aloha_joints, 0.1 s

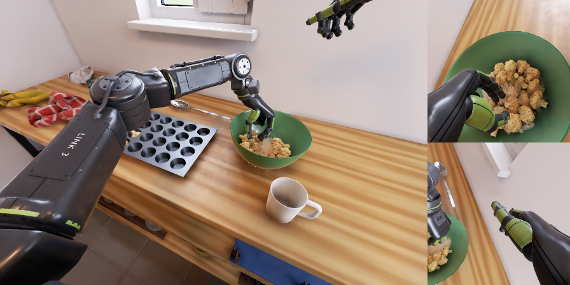R joints 121 18 -86 40 102 -84 -3, 622 -138 334, 0 -1 -100, 87 49 -1, 0, tips 64 96 80, 23 81 105, 5 84 111, -13 78 105, -32 69 91. L joints 99 13 -97 56 121 -70 -23, 563 2 69, -24 8 -97, -39 90 17, 23, tips 16 -28 124, 24 -66 125, 7 -66 125, -10 -40 66, -22 -39 59. Torso joints 281. Base. Head 15 42. Camera 104 21 437, 72 19 -67, 26 -97 0
[1.731, 0.225, -1.697, 0.971, 2.110, -1.219, -0.408, 0.24, 0.016, -0.028, 0.124, 0.024, -0.066, 0.125, 0.007, -0.066, 0.125, -0.010, -0.040, 0.066, -0.022, -0.039, 0.059, 2.111, 0.305, -1.503, 0.705, 1.779, -1.466, -0.044, 0.00, 0.064, 0.096, 0.080, 0.023, 0.081, 0.105, 0.005, 0.084, 0.111, -0.013, 0.078, 0.105, -0.032, 0.069, 0.091, 0.281, 0.000, 0.000, 0.000, 0.261, 0.734]

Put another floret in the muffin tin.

[1.704, 0.240, -1.706, 1.021, 2.084, -1.181, -0.385, 0.23, 0.015, -0.030, 0.124, 0.024, -0.064, 0.125, 0.007, -0.064, 0.125, -0.010, -0.040, 0.066, -0.022, -0.039, 0.059, 2.111, 0.305, -1.503, 0.705, 1.779, -1.466, -0.044, 0.00, 0.064, 0.095, 0.079, 0.023, 0.081, 0.105, 0.005, 0.084, 0.111, -0.013, 0.079, 0.105, -0.032, 0.069, 0.091, 0.281, 0.000, 0.000, 0.000, 0.259, 0.734]
